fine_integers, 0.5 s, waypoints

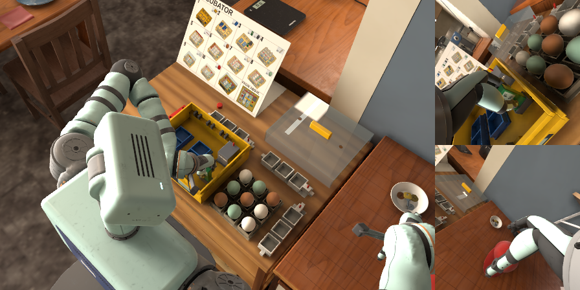R 380 -412 1231, 0 0 -100, 100 0 0, 81, tips 13 -10 103, 18 89 104, 3 90 105. L 358 99 911, 5 6 -100, -99 10 -4, 10, tips 14 -28 105, 18 -51 105, 3 -50 106. Base. Camera -65 -332 1999, 40 37 -84, 67 -74 0
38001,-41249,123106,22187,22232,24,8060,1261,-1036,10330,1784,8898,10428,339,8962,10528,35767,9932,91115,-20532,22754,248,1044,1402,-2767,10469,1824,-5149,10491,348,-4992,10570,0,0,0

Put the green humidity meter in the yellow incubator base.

38028,-41283,123087,22193,22238,27,8060,1258,-1031,10331,1784,8896,10429,337,8961,10529,35776,9925,91040,-20532,22750,255,1731,1388,-2439,10491,1819,-5429,10513,329,-5285,10600,4,-11,0
